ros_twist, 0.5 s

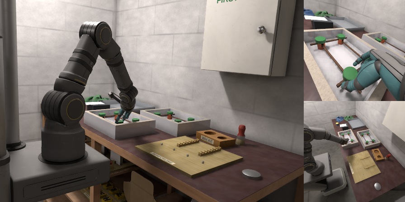R 439 271 885, -21 46 -86, 91 42 0, 33, tips 13 8 105, 13 71 105, 5 37 61. Camera -231 -779 1199, 63 76 -17, 78 -63 6

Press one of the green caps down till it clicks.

twist: {linear: {x: -0.001, y: 0.001, z: 0.031}, angular: {x: -0.11, y: -0.44, z: 0.34}}
gripper: {position: 0.034}
thumb: {thumb_x: 0.000, thumb_y: 0.000, thumb_z: 0.000}
index: {index_x: 0.000, index_y: 0.000, index_z: 0.000}
middle: {middle_x: 0.000, middle_y: 0.000, middle_z: 0.003}
